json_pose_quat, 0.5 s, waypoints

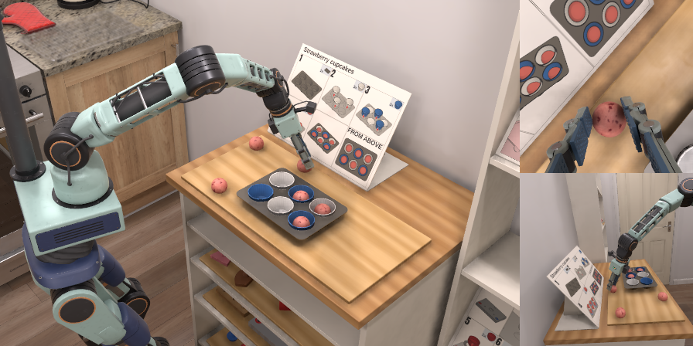R 668 7 57, 39 -12 -91, -31 -95 -1, 41. Camera -115 -1353 1180, 34 72 -60, 90 -43 -1
{"arm": {"position": [0.668, 0.007, 0.057], "rotation": [0.030, 0.966, -0.155, 0.205], "gripper": 0.041}}

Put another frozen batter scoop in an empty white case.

{"arm": {"position": [0.649, -0.004, 0.107], "rotation": [0.028, 0.968, -0.142, 0.206], "gripper": 0.038}}
